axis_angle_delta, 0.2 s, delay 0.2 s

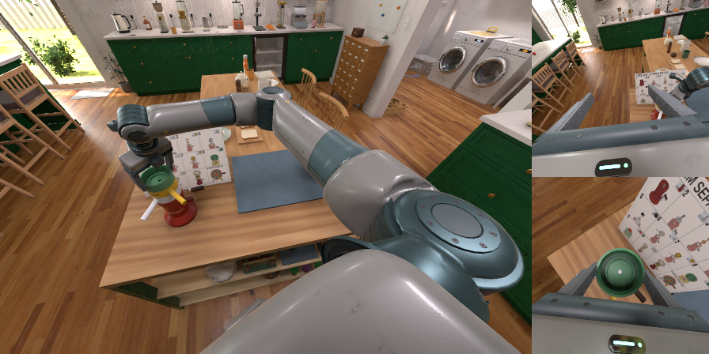R 685 22 251, 34 15 -93, 39 -92 0, 101. L 562 323 616, 85 -23 -47, -28 -96 -3, 128. Base. Head -36 48. Camera 119 -44 721, 54 -39 -75, -59 -81 0

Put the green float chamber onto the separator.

right position: 0.1 0.0 -0.1; rotation: -0.73 0.69 0.01 0.1; gripper: 12.0
left position: 0.0 0.0 0.0
base: 0.0 0.0 0.0
head: 0.1 -0.1
